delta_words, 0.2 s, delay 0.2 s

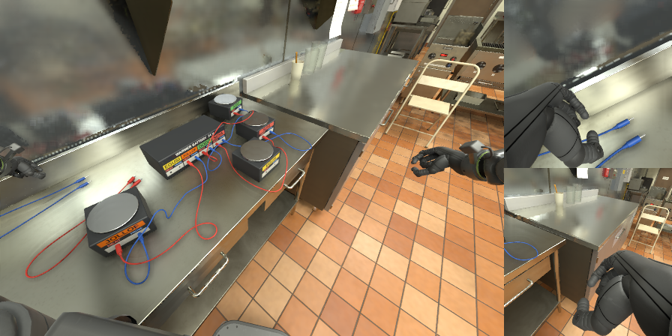R 442 354 356, -47 84 29, 50 -2 87, 10, tips 14 24 91, 14 56 92, 5 37 62, -8 34 55, -18 33 50. L -705 448 420, 22 94 27, 79 0 -62, 10, tips 14 -23 91, 15 -56 92, 6 -37 62, -8 -34 55, -18 -33 50. Base. Head 10 45. Camera 563, 0 71 71, 100 0 0

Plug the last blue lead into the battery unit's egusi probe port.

R right 0 open 1t500500500i500501500m500500500r500500500l500500500 L right 21 down 53 away 20 tipaway 4 ccw 22 tipright 5t500500501m500500500r500500500l500500499 B500500500 E500500
